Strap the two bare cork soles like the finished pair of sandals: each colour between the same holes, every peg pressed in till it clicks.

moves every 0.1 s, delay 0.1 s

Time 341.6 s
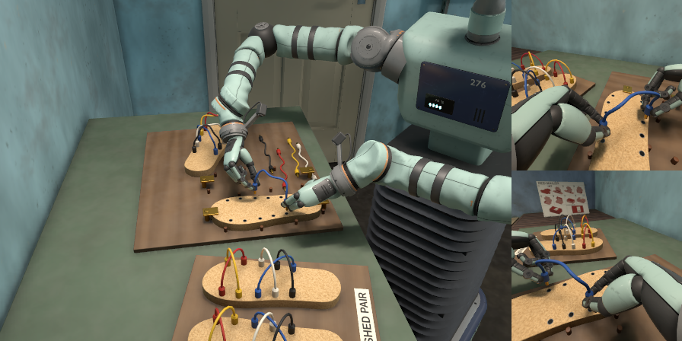C534 R497643446559572462443503418000t513530605i513549605m506538553e506593550 L516642430448568552569498572000t513468604i513449605m506463553e615605380

hold
R501498500
L502498500
hold
hold
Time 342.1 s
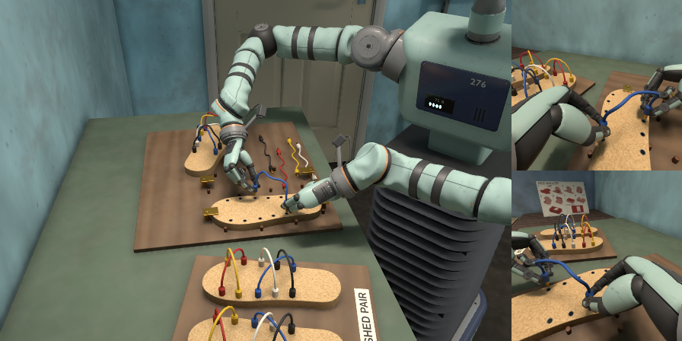C534 R497643446558572462443503418000t513530605i513549605m506538553e505593550 L516643430448568552569498572000t513468604i513449605m506463553e615606380

hold
R502499501 L501499501
R501500501 L501500501
R501501500 L502502501
R502503500t500514495 L502503502
R502503500499499500500 L502503502500500502500
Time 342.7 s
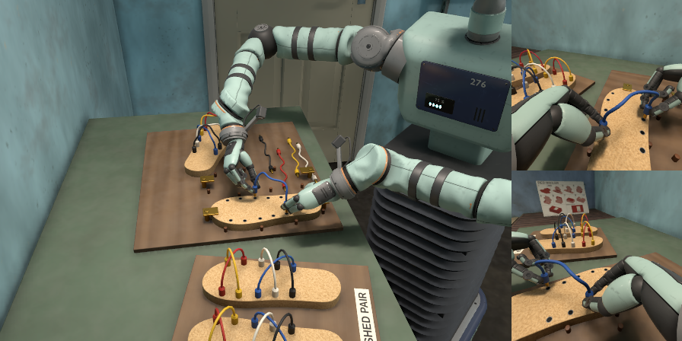C534 R497645446558572462443503418000t513530605i513549605m506538553e506594550 L516644431448568552569498572000t513468604i513449605m506463553e615607381

R501503500 L502503501500500503500
R501503501499500500500 L503503500500500504500
R501502501498500500500 L503502500500500504500
L502501500
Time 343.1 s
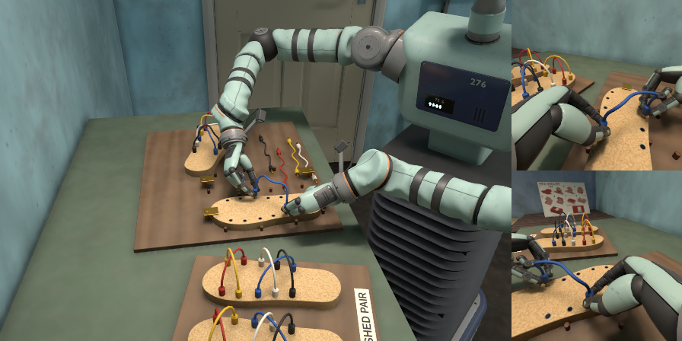C534 R497646446559571461444502417000t512531605i513549605m506538553e506596550 L517646431445565552569501572000t513468604i513449605m506463553e617611381

R501500500 L501501500500500501500
hold
hold
hold
